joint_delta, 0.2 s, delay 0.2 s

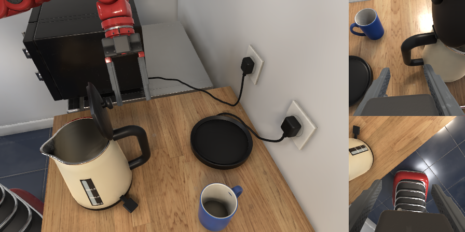R joints 18 37 -29 5 21 -39 49, 586 95 318, 0 0 -100, 0 -100 0, 80. L joints 98 23 -32 8 21 -35 -76, 590 462 207, 47 -44 -77, -70 -71 -3, 54. Torso joints 819. Camera 879 173 602, -34 56 -76, 85 52 0

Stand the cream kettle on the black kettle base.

R500500500500500500501500 L431493512463475560470500
